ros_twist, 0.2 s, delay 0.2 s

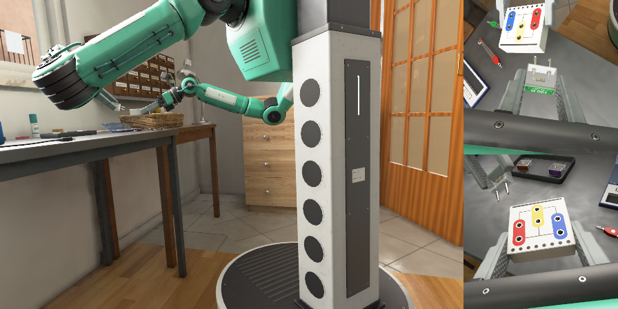R 546 348 844, 23 87 -43, 97 -26 0, 69. L 520 464 874, 20 -70 -69, -86 21 -46, 35. Camera -562 540 806, 88 -46 -15, -47 -88 -5

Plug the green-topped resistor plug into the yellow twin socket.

right_twist: {linear: {x: 0.000, y: 0.000, z: 0.000}, angular: {x: 0.00, y: 0.00, z: 0.00}}
right_gripper: {position: 0.059}
left_twist: {linear: {x: 0.013, y: -0.032, z: 0.038}, angular: {x: 0.38, y: -0.50, z: -0.32}}
left_gripper: {position: 0.025}
